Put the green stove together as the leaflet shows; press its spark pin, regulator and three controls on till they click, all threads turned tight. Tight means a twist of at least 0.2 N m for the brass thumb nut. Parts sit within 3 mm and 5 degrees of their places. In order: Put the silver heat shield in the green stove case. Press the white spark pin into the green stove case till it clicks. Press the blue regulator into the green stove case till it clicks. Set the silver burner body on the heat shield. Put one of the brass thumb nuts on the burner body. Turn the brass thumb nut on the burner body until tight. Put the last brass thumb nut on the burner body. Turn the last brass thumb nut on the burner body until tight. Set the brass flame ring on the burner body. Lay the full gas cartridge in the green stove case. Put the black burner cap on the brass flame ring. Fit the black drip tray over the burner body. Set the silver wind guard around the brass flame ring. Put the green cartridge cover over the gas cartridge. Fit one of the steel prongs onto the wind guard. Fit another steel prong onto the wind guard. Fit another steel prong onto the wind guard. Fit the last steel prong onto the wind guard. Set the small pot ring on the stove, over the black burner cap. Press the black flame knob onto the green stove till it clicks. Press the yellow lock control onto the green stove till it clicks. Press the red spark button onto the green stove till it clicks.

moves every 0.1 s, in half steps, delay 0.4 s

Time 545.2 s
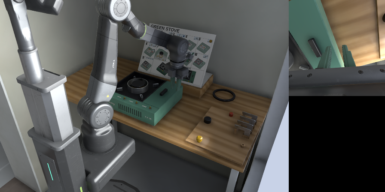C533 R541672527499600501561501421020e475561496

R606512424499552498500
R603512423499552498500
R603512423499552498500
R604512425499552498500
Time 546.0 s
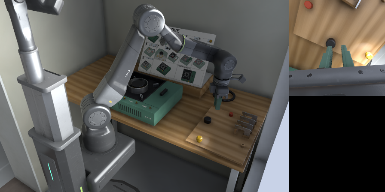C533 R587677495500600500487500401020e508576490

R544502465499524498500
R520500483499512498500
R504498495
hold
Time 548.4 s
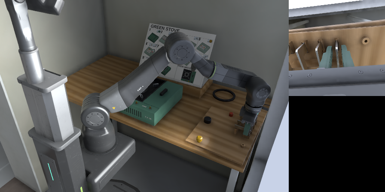C533 R612698477500600500445500416020e530596484

hold
hold
hold
hold
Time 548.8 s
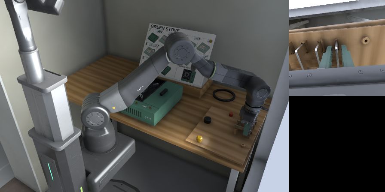C533 R612697477500600500444500417020e530596484

hold
R497480499
R497458502
R488428510500496500500
R473412521500494500500
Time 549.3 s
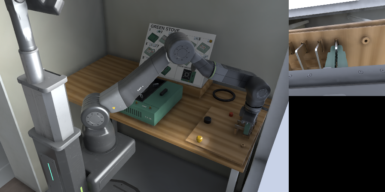C533 R612697477500600500444500417003e530596484

R445430548500488500500
R420464572500482500500
R408482584500480500500
R406486583500480500500
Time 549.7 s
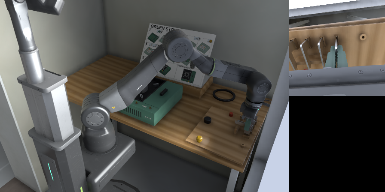C533 R611687479500600500446500416003e524590485

R404488584501480502500
R404488584501478502500
R406488583500478500500
R406488583500480500500
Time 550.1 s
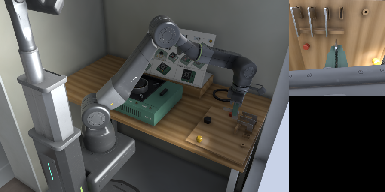C533 R595679494501600500457500410003e510577492

R407486585501480502500
R407486585501480502500
R406488583501480502500
R404488584500478500500
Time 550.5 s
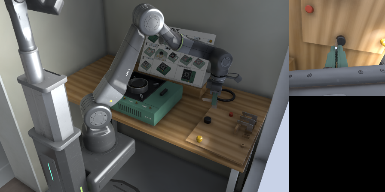C533 R575677511501600499471500404003e495569497

R406488583500478500500
R407488585503480501500
R407488585503480501500
R406488583501480502500
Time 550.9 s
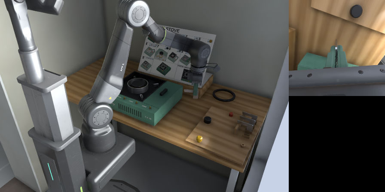C533 R555675529500600499486499401003e482564502

R406488583501480502500
R408490584501480502500
R413502580500480500500
R423516570500482500500
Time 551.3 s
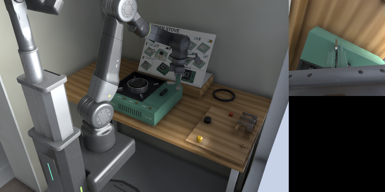C533 R535673548501600500502500400003e471562504

R451530543501488502500
R482534516
R499522503
R499508498
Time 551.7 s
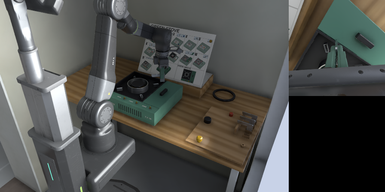C533 R516672565501600499516499401003e464562510

R499500498
hold
hold
hold
